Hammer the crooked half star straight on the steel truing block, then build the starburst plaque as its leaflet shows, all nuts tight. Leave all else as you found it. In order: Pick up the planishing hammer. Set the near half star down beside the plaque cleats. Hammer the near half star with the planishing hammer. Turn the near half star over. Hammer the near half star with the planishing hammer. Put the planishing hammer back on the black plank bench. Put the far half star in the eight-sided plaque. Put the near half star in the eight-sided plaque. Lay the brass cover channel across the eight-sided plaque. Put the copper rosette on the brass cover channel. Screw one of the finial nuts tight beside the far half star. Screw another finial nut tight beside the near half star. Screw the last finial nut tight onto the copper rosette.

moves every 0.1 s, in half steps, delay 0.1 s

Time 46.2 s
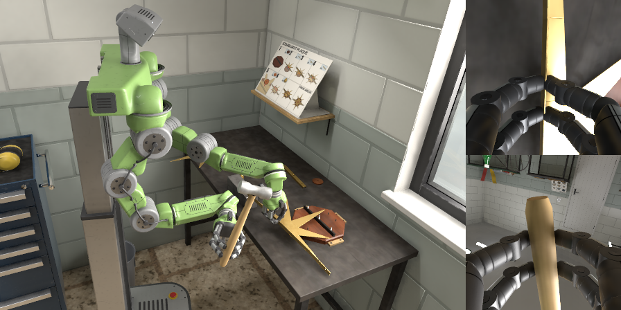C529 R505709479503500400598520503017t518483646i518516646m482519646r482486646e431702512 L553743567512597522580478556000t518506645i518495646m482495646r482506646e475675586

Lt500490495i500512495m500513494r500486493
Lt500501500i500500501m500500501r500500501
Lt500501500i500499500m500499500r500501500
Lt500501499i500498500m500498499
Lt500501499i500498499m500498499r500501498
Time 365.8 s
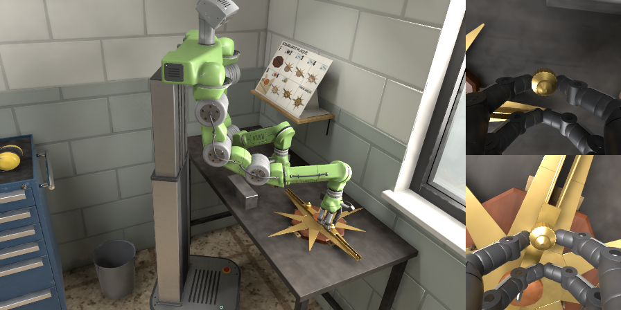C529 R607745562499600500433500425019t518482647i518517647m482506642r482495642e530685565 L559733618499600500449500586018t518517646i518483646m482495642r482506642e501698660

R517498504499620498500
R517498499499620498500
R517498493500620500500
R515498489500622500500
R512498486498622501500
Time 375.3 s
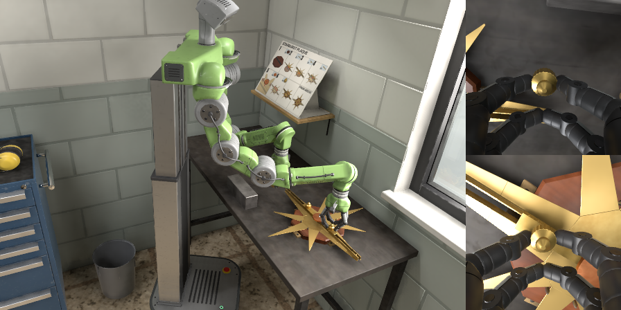C529 R613745562500600500418499557018t518483646i518517646m482505642r482495642e536687565 L559733618499600500449500586018t518517646i518483646m482495642r482506642e501698660

R507496486499610498500i500468484m500480489
R504496483499610498500r500520489
R501496482500610500500
R497498484500610500500
R496496485498604501500
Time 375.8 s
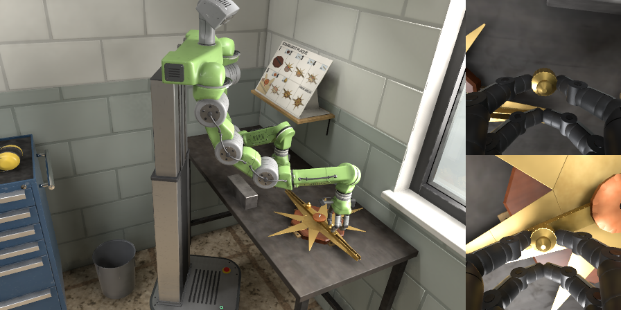C529 R615745558500600500503500600018t518483646i518517646m482505643r482495643e538687563 L559733618499600500449500586018t518517646i518483646m482495642r482506642e501698660

R492496486498592501500t501519491i500470485m500482490r500518490
R492498491500578500500t501515494i500476489m500488494r500513494
R491498493500564500500t501517493i500473488m500485492r500515492
R489498496500552500500t501519491i500471485m500482490r500518490
R491498495500546500500t501520491i500470485m500481489r500519489
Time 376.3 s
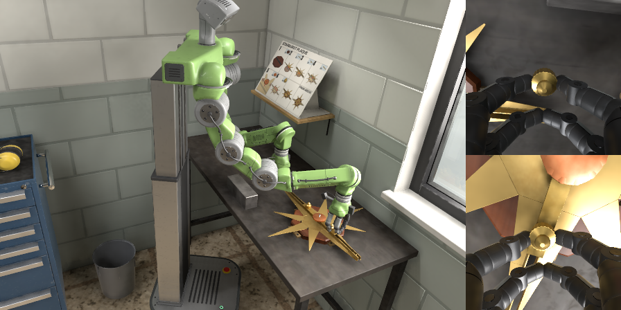C529 R614745555500600500572500570018t518483646i518517646m482505643r482495643e537689562 L559733618499600500449500586018t518517646i518483646m482495642r482506642e501698660

R492498497500538500500
R495498498500522500500m500482490
Rr500518490
hold
R496498502
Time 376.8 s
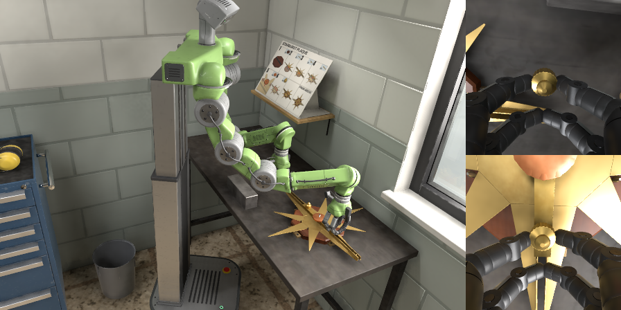C529 R613745554500600500587500549018t517483646i518517646m482505643r482495643e536690562 L559733618499600500449500586018t518517646i518483646m482495642r482506642e501698660

Rt501526487i499462478m500474483r500526483
R494498502500504500500t501533480i499453467m500466473r500535473
R494498502500508500500m500465473
R493498505500516500500t501534480i499452466m500464473r500536472
R492496506500524500500i499454467
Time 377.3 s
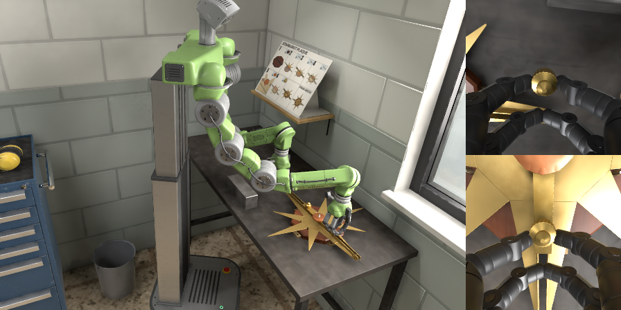C529 R613745553500600500588500547015t518485645i518516646m482505642r482495642e536690562 L560733617499600500449500586018t518517646i518483646m482495642r482506642e501698660

R490496507500530500500
R491498508501532502500
R491498508501532502500
R491496510503528501500
R494496511502516499500
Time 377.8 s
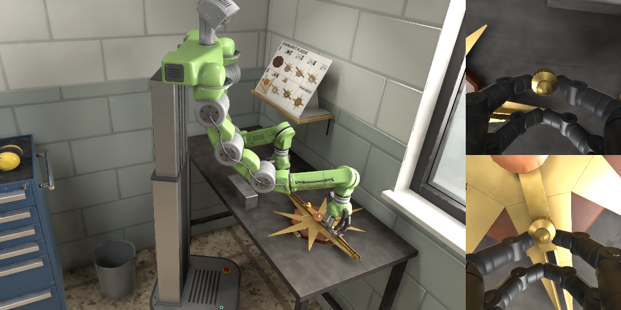C529 R612745552500600499598500522013t517486645i518515645m482504642r482495642e535690562 L559733617499600500449500586018t518517646i518483646m482495642r482506642e501698660

hold
R494496522i500460470m500463472r500537472
Rt501514492i500465475m500465475r500536475
R491494519t501512493i500467477m500467477r500533477
R493496509503500501500t501501500i500481489m500482489r500518489
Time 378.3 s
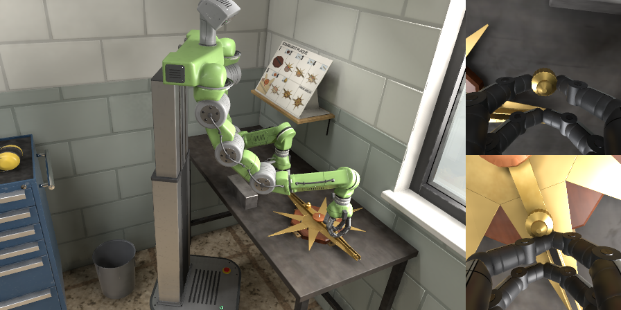C529 R612745550500600499599500514000t517501638i518507644m482504643r482495643e535691561 L560733617499600500449500586018t518517646i518483646m482495642r482506642e501698660

R494496501t501483506i500504500m500506501r500494501
R496498500t501475507i500517502m500519503r500481503
Rt501474507i500520503m500519503
R494502502t501479504r500486502
R498498501500494500500t501494501i500506501m500506501r500494501
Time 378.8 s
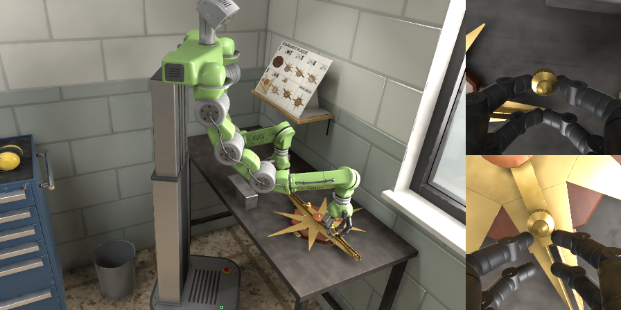C529 R612745551500600500599500514024t518479646i518519646m482519646r482481646e535690561 L559733618499600500449500586018t518517646i518483646m482495642r482506642e501698660

R502498504500486500500t501502500i500501500
R506498508500468500500
R510498513500444500500t500503500
R510498518500422500500
R508498523500404500500
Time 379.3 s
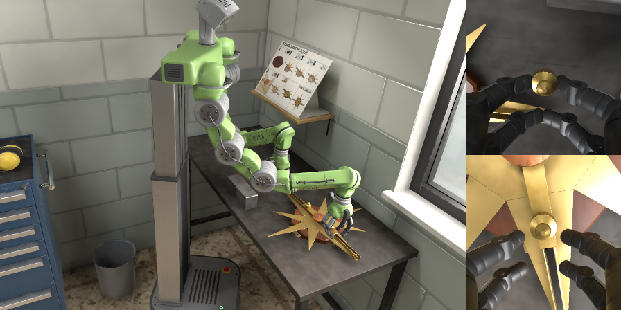C529 R613745552500600500593500536034t519475647i518525646m482524646r482476647e537689561 L559733618499600500449500586018t518517646i518483646m482495642r482506642e501698660

R506498524500396500500
R501498522500398500500
R498498516502406499500
R497498514500418500500
R498498510500436500500
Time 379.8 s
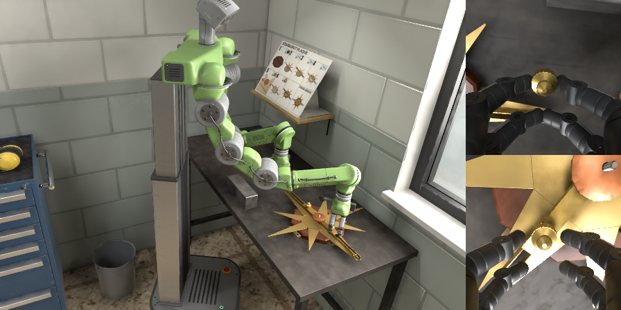C529 R614745557500600500531500595033t518476647i518525646m482524646r482476647e538688563 L559733618499600500449500586018t518517646i518483646m482495642r482506642e501698660

R498498505500466500500
hold
hold
hold
Rt500505500i500496500m500496500r500504500
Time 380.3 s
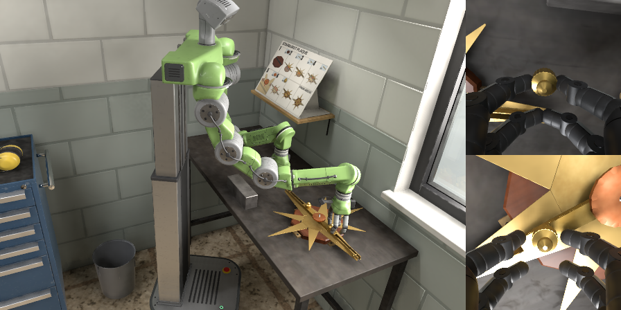C529 R615745558500600500502500600033t518476647i518525646m482524646r482476647e538687564 L559733618499600500449500586018t518517646i518483646m482495642r482506642e501698660

Ri500495500m500495500r500505500
Rt500505500r500505500
Rt500505500i500495500m500495500r500505500
Rt500505500i500499500m500495500r500505500
Rt500505500m500495500r500505500
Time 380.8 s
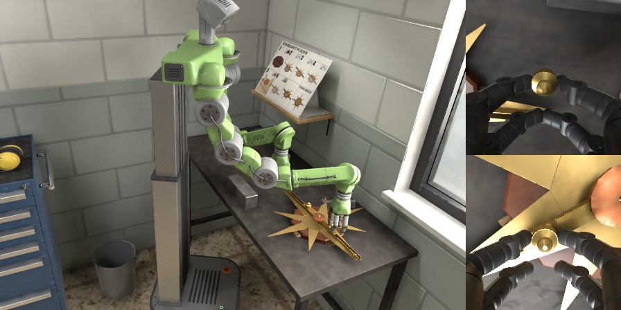C529 R615745558500600500503500600022t519483647i518521647m482518646r482482647e538687564 L559733618499600500449500586018t518517646i518483646m482495642r482506642e501698660

Rt500500499i500501500m500495500r500505500
Rt500499499m500495500r500505500
Rt500502500i500499500m500498500r500502500
Rt500514495i500482493m500486493r500515493
Rt500526488i500464482m500469481r500531481
